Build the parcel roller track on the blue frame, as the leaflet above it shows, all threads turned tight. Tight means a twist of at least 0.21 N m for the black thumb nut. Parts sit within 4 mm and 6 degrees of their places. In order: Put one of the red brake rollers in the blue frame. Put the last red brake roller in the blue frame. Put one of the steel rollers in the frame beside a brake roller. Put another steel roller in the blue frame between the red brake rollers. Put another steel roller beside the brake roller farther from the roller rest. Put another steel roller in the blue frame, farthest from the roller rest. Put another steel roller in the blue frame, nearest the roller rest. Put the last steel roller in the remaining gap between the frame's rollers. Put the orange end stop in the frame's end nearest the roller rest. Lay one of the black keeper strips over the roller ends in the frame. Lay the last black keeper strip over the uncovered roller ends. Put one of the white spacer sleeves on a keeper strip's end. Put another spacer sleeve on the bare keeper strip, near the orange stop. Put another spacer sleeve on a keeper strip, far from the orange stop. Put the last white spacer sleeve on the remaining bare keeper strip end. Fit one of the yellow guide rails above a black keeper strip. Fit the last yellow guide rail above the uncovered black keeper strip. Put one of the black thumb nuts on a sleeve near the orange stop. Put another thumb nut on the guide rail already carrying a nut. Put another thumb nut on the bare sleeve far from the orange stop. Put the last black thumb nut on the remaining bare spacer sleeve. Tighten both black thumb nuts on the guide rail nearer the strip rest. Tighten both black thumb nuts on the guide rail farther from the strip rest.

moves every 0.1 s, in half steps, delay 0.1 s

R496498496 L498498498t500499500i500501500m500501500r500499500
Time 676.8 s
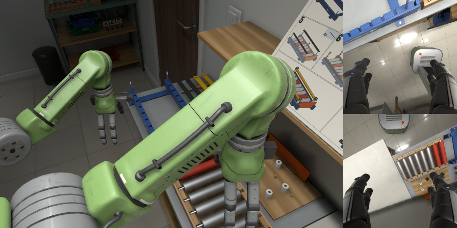C543 R524611315500600500502500600126t518426647i518574647m482574647r482426647e458576285 L440658409500600500498500400126t518574647i518426647m482426647r482574647e390613353

R496510496t500506500i500494500m500494500r500506500 L502498498500512500500t500494500i500506500m500506500r500494500
R496526496498500500500t500512500i500489500m500489500r500511500 L506498497500530500500t500488500i500512500m500512500r500488500
R496554498496500500500t500511500i500489500m500489500r500511500 L514498495500554500500t500489500i500511500m500511500r500489500
R496580498494500499500t500509499i500490499m500490499r500510499 L520498494500578500500t500491500i500511500m500511500r500489500
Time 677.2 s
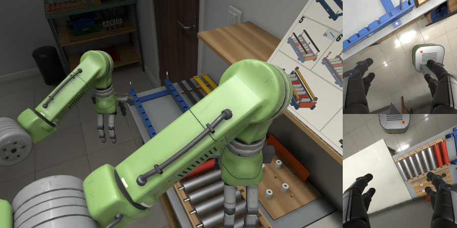C543 R524617315499600498502502600110t518437647i518563647m482563647r482437647e458579285 L442657409500600500475500403110t518563647i518437647m482437647r482563647e391614354

R496596498492500499500t500506500i500489500m500489500r500511500 L524498494500592500500t500494500i500511500m500511500r500489500
R496598498492500499500t500505500i500489500m500489500r500511500 L526498494500596498500t500495500i500511500m500511500r500489500
R493592493494500499500t500505500i500488500m500488500r500512500 L524498494500594498500t500495500i500511500m500511500r500489500e515500511
R489588485494500499500t500507500i500489500m500489500r500511500e494524497 L524498494500594500500t500493500i500511500m500511500r500489500e515498511
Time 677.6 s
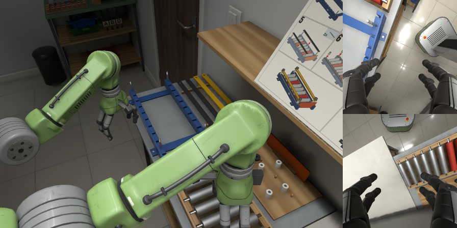C543 R524639315499600492502508600089t518445647i518550647m482550647r482450647e455587285 L448658408500600500418500443089t518555647i518450647m482450647r482550647e394615356

R477572466492500499500t500508500i500489500m500489500r500511500e479554486 L524496494500596500500t500492500i500511500m500511500r500489500e517498512
R465550443492500499500t500508500i500488500m500488500r500512500e466586475 L524496494500596500500t500492500i500511500m500511500r500489500e517502512
R453536424492500499500t500509500i500488500m500488500r500512500 L523498492500596500500t500491500i500512500m500512500r500488500
R450520416492500499500t500509500i500488500m500488500r500512500 L524496494500596498500t500491500i500512500m500512500r500488500
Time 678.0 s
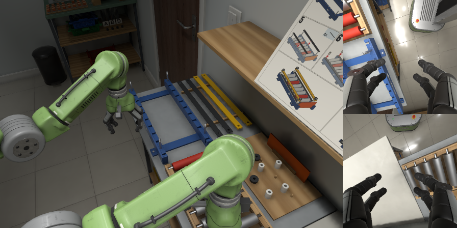C543 R517651304500599486502514599065t518455647i518536647m482536647r482464647e448603280 L454657407499600500401499512065t518545647i518464647m482464647r482536647e397616358

R453514428492500501500t500509500i500494500m500494500r500505500 L520498494500580498500t500492500i500512500m500512500r500488500
R467506449494500503500t500511500i500495500m500495500r500505500e485526485 L512498497500554500500t500489500i500506500m500506500r500494500e511488505
R477502464496500502500t500512500i500496500m500496500r500504500e487520485 L510498497500538500500t500488500i500505500m500505500r500495500
R479500468496500500500t500503499i500493498m500493498r500507498 L508500497500536500500i500502500m500502500r500498500
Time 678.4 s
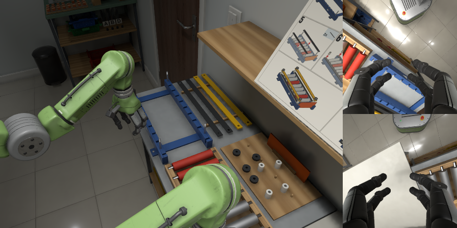C543 R510654292500598482502518598044t518468647i518528647m482528647r482472647e441613274 L458657406500600500417500556042t518532647i518474647m482474647r482526647e400615360

R481504468496500500500t500512496i500478493m500478493r500522493 L508498497500534500500t500493498i500514496m500514496r500486496
R478502462496500500500t500502500i500499500m500499500r500501500 L510496497500540500500t500497500i500501500m500501500r500499500
R462504439494500501500t500510499i500491498m500491498r500509498 L514498495500562500500t500498500
R448506418492500501500t500498502i500511503m500511503r500490503 L522498494500584498500
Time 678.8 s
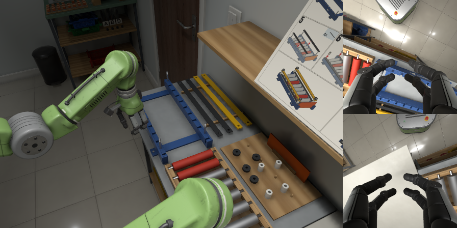C543 R505655282500598479502521598026t518476646i518518645m482518645r482482645e436617269 L460657406499600499442500581031t518525647i518478646m482478646r482522646e402615361

R444510413492500501500t500498501i500508502m500508502 L523498492500594498500t500499500
R446510413492500501500 L523498492502596498500
R446510413490500501500 L524498494502596498500i500499500m500499500r500501500
R448510412490500501500 L526498496500596500500
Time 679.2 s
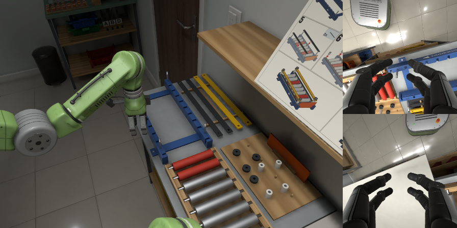C543 R493657263500596473502527596035t518474646i518525647m482525647r482475646e422621260 L466657405500600500510500599033t518525647i518476647m482476647r482524647e405615362

R448512414490500501500e443548467 L526498494500596500500
R448512414490502501500e443558471 L524498494500596498500
R448508412490502503500e447554473 L524496494500596498500e517490506
R448506412492502505500 L524496494502596500500
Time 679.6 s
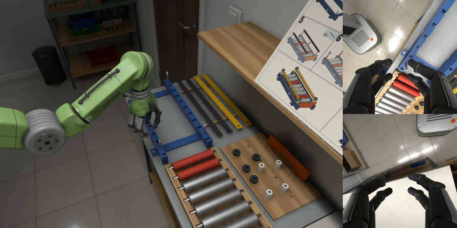C543 R482660244501594467502533594036t518474646i518526647m482526647r482474646e409628254 L472657404500600500574501567033t518525647i518475647m482475647r482524647e410615364

R448506414492502505500e458536480 L524496494502596500500
R452510418490500503500e460548486 L524496496500590498500
R464508437e469552491 L518498496500572500500
R476502460496500500500e482542496 L512498497500548500500e512498503
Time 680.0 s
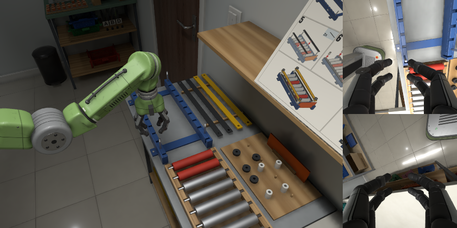C543 R472662227500593462501538593036t518474646i518526647m482526647r482474646e401635250 L477657403499600500600500509033t518525647i518475647m482475647r482525647e414618366

R488498481496502502500 L504496500500524500500
hold
R498498500 L498498498500500498500
Re466406501
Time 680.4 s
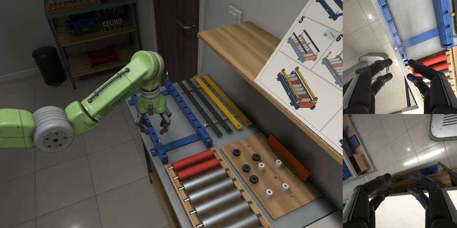C543 R471662225499592461502539592036t518474646i518526647m482526647r482474646e400635250 L478657403500600500600500498033t518525647i518475647m482475647r482525647e414616365

Re468406501
Re468406501
Re468406501
R496498498 L496498498
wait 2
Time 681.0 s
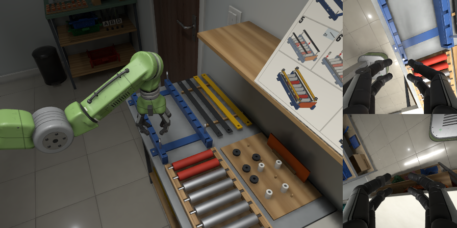C543 R470662225499592461502539592036t518474646i518526647m482526647r482474646e400635250 L478657403500600500600500498033t518525647i518475647m482475647r482525647e414616365

hold
R498500498
B501504502
B503511505
B505518508
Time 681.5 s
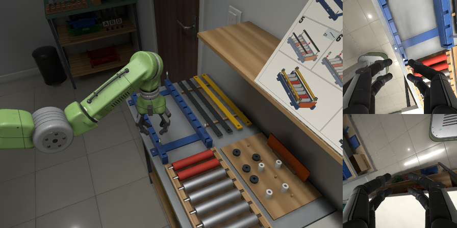C543 R471662225499592461501539592036t518474646i518526647m482526647r482474646e401635252 L478656404500600500600500499033t518525647i518475647m482475647r482525647e414616368

L499502508 B506524512
B508531515
B510538518
B511543520
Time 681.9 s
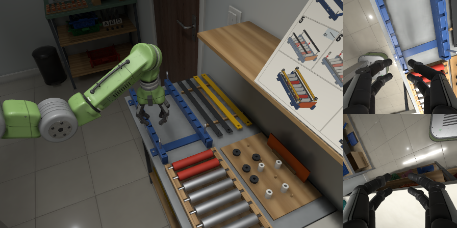C543 R477662241501592461498539592036t518474646i518526647m482526647r482474646e407635267 L477656420500600500600500502033t518525647i518475647m482475647r482525647e415616383

B512548522
B513552524
B513556527
B514559529
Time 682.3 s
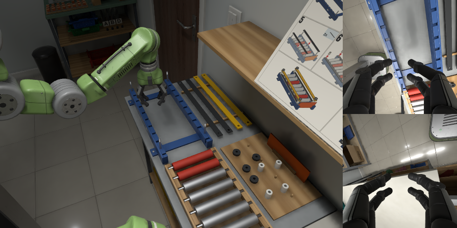C543 R486662271503592461491539592036t518474646i518526647m482526647r482474646e415635292 L474657449500600500600500509033t518525647i518475647m482475647r482525647e414616409

B515561529
B515562529
B515563530
R498498498 B515563530
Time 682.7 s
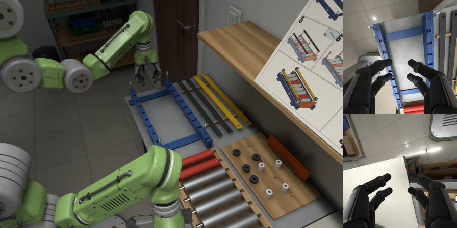C543 R495662310507592461483539590036t518474646i518526647m482526647r482474646e422635324 L466657486500600500598500518033t518525647i518475647m482475647r482525647e410616440

B515562529
B515561529
B514558528
B513554526
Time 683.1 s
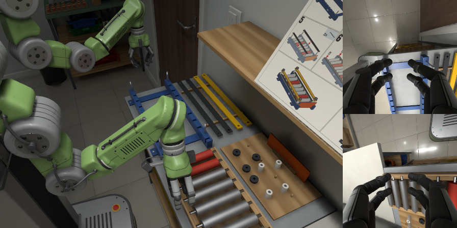C543 R500662349510592462475539588036t518474646i518526647m482526647r482474646e426635356 L455657522500600500596500527033t518525647i518475647m482475647r482525647e404616470

B513550524
B512546522
B510541519
B509535516
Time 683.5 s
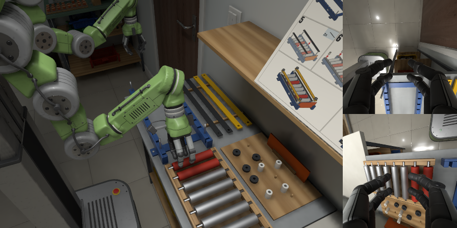C543 R502662377513592463469539587036t518474646i518526647m482526647r482474646e427635375 L446657546500600500594500533033t518525647i518475647m482475647r482525647e399616488

B508529514
B506522511
B504515507
B502508504
